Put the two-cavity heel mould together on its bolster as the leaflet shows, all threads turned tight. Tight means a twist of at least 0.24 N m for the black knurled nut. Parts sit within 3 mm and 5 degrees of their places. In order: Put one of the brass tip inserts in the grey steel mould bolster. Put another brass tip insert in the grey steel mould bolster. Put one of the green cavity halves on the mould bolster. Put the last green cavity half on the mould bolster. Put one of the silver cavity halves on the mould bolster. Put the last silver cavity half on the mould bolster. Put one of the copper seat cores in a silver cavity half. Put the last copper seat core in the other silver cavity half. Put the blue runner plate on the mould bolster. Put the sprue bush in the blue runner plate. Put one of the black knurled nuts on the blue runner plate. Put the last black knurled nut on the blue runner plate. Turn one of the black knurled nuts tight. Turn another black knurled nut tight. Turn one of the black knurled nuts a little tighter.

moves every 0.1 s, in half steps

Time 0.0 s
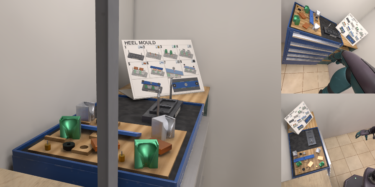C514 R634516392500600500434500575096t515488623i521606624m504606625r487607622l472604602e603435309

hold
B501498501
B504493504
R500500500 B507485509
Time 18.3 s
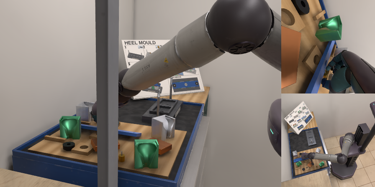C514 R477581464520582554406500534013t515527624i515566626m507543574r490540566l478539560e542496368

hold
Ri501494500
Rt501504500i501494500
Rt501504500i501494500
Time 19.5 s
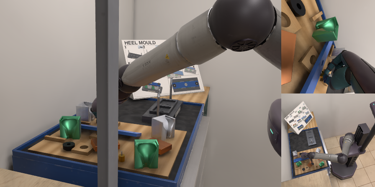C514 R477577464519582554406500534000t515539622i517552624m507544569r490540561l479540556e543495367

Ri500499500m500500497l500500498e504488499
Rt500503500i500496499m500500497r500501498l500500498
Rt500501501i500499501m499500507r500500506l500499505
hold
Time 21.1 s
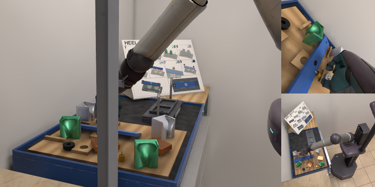C514 R478573466508596525405500531013t515527625i515566626m506543575r491540566l479539560e548462404

hold
hold
R504516502
R503534501
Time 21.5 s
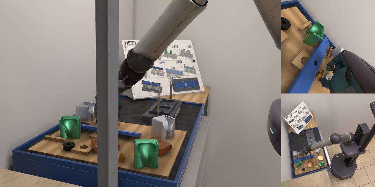C514 R478574466508597525405500531013t515527625i515566626m506543575r491540566l479539560e548461405

R503542501
R503538501500498500500
R503524501
hold
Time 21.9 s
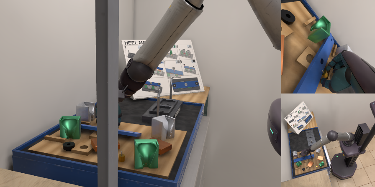C514 R478580465508596525405500531013t515527625i515566626m506543575r491540566l479539560e547461416

R503502501498500501500
hold
hold
hold
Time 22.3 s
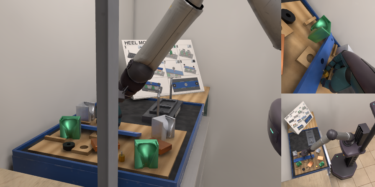C514 R478581466508597525405500530013t515527625i515566626m506543575r491540566l479539560e547461418

Rt500506500i500495500
hold
Rt500506500i501494500
Rt500505500i501492500
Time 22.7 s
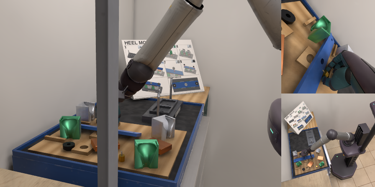C514 R478581465508597524405500530006t515532625i515564626m506543575r491540566l479539560e547461418

Rt500505500
Rt500503500i501491499
Rt500505498i501491497m500500499
Rt501510496i502487495m500500497r499500498l500501498
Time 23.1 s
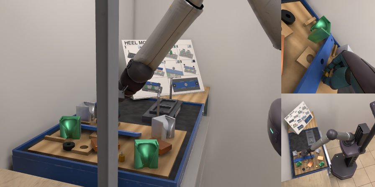C514 R477581465508597524405500530003t515533625i515560626m506543574r491540566l479539560e547461418

R506500501t502515495i503485494r500500497l501500497
R506488501m500500497r500500497l501500497
R503474501m500500497r500500497l501501497
R502464499t501509497i501490497m500500497r500500497l501500497e500502435
